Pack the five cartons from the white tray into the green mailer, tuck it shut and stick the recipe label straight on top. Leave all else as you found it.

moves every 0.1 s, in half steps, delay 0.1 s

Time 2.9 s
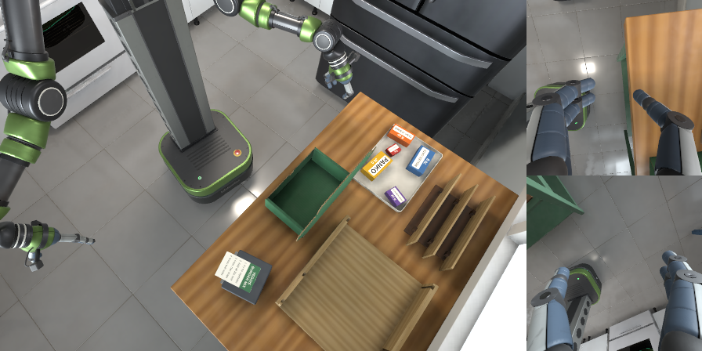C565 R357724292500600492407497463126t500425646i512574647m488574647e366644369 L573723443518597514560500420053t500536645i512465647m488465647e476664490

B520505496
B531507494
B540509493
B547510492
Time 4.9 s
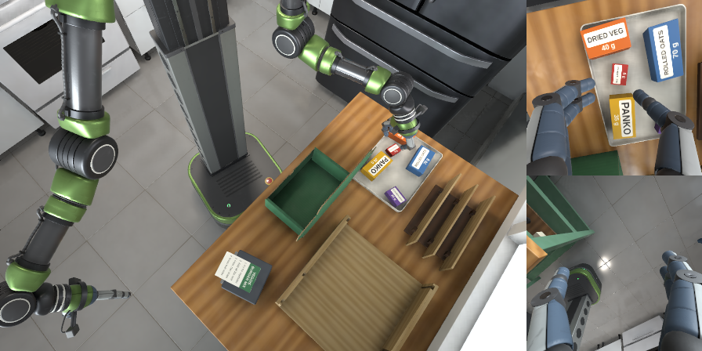C565 R391724256499600492404497471126t500425646i512574647m488574647e406644332 L618723389519597512554500416053t500536645i512465647m488465647e525664444

hold
hold
hold
hold
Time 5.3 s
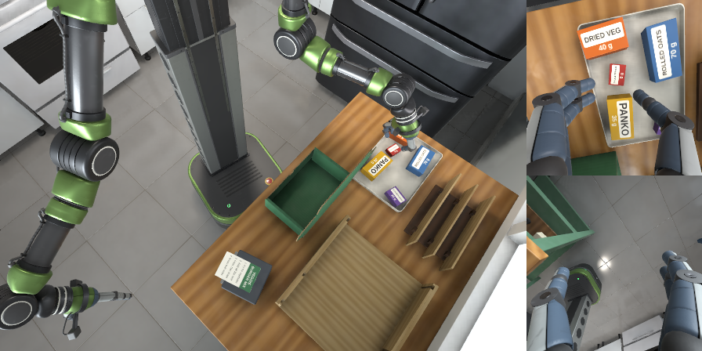C565 R392724255499600492404497471126t500425646i512574647m488574647e407644332 L619723389519597512554500416053t500536645i512465647m488465647e526664444

hold
hold
hold
L512520503
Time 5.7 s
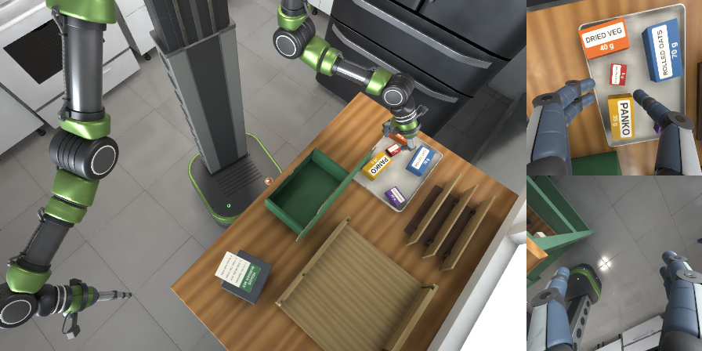C565 R391724256499600492404497471126t500425646i512574647m488574647e406644332 L619723389519597512554500416053t500536645i512465647m488465647e526664444

L522538507
L530560509
L530570509
L524570507
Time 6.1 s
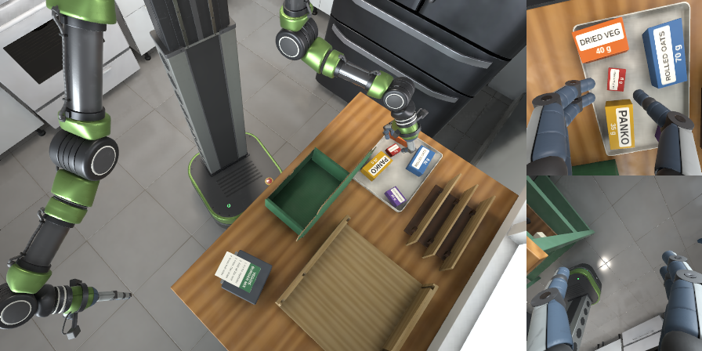C565 R391724256499600492404497471126t500425646i512574647m488574647e406644332 L622729389519597512554500416053t500536645i512465647m488465647e528664443

L515562506
L508552503
L502542504
L501528503
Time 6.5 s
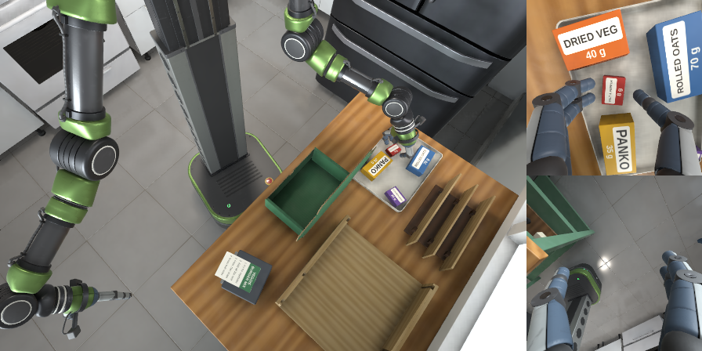C565 R391724256499600492404497471126t500425646i512574647m488574647e406644332 L624738390519597512554500416053t500536645i512465647m488465647e531663441

L501516503
hold
hold
hold
